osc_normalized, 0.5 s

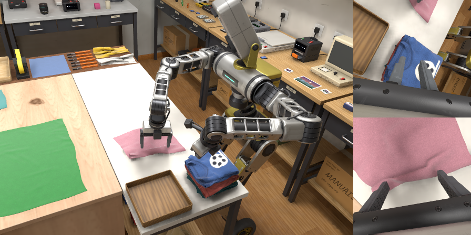R 500 58 908, 0 -12 -99, -95 31 -4, 101. L 417 286 1025, -13 -44 -89, -93 -25 26, 29. Base. Camera 905 961 1767, -39 -71 -58, -89 45 5

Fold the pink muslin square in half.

[0.109, -0.025, 0.109, 0.126, -0.143, -0.383, -0.47, -0.038, -0.268, -0.035, 0.086, -0.139, 0.503, 0.48, 0.000, 0.000, 0.000]
